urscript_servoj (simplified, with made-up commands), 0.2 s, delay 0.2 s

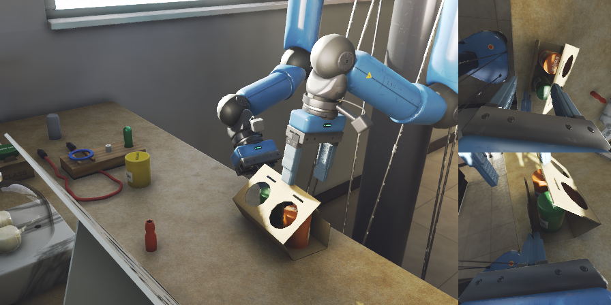R joints -20 -4 92 50 -69 104, 406 68 20, 7 78 -62, 100 -9 0, 0. L joints -11 -5 124 -1 -111 -84, 409 153 111, 15 -2 -99, 98 -8 16, 70. Torso joints 821. Base. Camera 961 672 499, -53 -74 -42, -82 58 2
right: servoj([-0.3407, -0.0672, 1.6003, 0.8659, -1.2086, 1.8202])
right: rq_move(254)
left: servoj([-0.1953, -0.0856, 2.1706, -0.0137, -1.9291, -1.4674])
left: rq_move(65)
set_torso([0.821])
set_base([0.000, 0.000, 0.0000])

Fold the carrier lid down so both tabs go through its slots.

right: servoj([-0.3402, -0.0666, 1.5951, 0.8696, -1.2059, 1.8172])
right: rq_move(255)
left: servoj([-0.2025, -0.1540, 2.1951, -0.0144, -1.8860, -1.4595])
set_base([0.000, 0.000, -0.0001])
